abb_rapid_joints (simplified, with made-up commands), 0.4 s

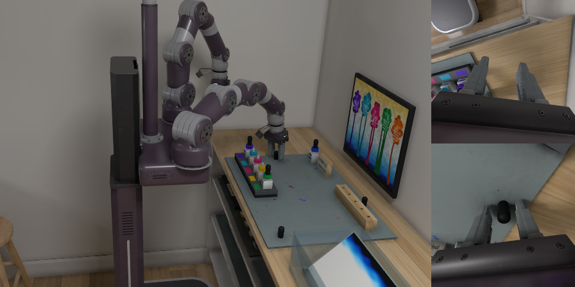R joints -44 67 15 42 -2 46 12, 488 221 32, 14 10 -98, -55 83 0, 41. L joints 45 -3 23 121 0 39 -72, 256 387 204, 0 0 -100, 45 89 0, 46. Torso joints 699. Base. Camera -152 -1610 898, 18 90 -40, 98 -18 4
T_ROB_R: MoveAbsJ [-44.4,66.7,15.0,41.8,-2.4,46.5,12.5], v10, fine, tool0;
T_ROB_R: g_MoveTo 40.5;
T_ROB_L: MoveAbsJ [45.2,-2.7,23.0,121.0,0.0,38.6,-72.1], v10, fine, tool0;
T_ROB_L: g_MoveTo 46.3;
Set_torso [699.3];
Set_base [0.0,0.0,0.0];

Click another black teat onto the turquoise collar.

T_ROB_R: MoveAbsJ [-44.4,66.9,14.9,41.6,-2.4,46.7,12.5], v10, fine, tool0;
T_ROB_R: g_MoveTo 0.5;
